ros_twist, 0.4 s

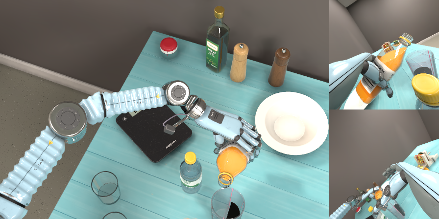R 561 -28 407, -14 96 -24, 99 14 -1, 108, tips 16 23 126, 25 155 127, 7 155 127, -11 156 122, -28 156 103. L 720 279 172, 2 -26 -97, -80 58 -17, 74, tips 16 -39 128, 24 -129 127, 6 -131 127, -11 -137 122, -27 -137 107. Camera 457 -210 1363, 8 50 -86, 96 -27 -6

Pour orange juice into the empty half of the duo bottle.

right_twist: {linear: {x: 0.000, y: 0.000, z: 0.000}, angular: {x: 0.00, y: 0.00, z: 0.00}}
right_gripper: {position: 0.108}
right_thumb: {thumb_x: 0.000, thumb_y: 0.000, thumb_z: 0.000}
right_index: {index_x: 0.000, index_y: 0.000, index_z: 0.000}
right_middle: {middle_x: 0.000, middle_y: 0.000, middle_z: 0.000}
right_ring: {ring_x: 0.000, ring_y: 0.000, ring_z: 0.000}
right_little: {little_x: 0.000, little_y: 0.000, little_z: 0.000}
left_twist: {linear: {x: 0.001, y: 0.000, z: -0.001}, angular: {x: 0.03, y: -0.03, z: 0.00}}
left_gripper: {position: 0.059}
left_thumb: {thumb_x: 0.000, thumb_y: 0.000, thumb_z: 0.000}
left_index: {index_x: 0.000, index_y: 0.000, index_z: 0.000}
left_middle: {middle_x: 0.000, middle_y: 0.000, middle_z: 0.000}
left_ring: {ring_x: 0.000, ring_y: 0.000, ring_z: 0.000}
left_little: {little_x: 0.000, little_y: 0.000, little_z: 0.000}
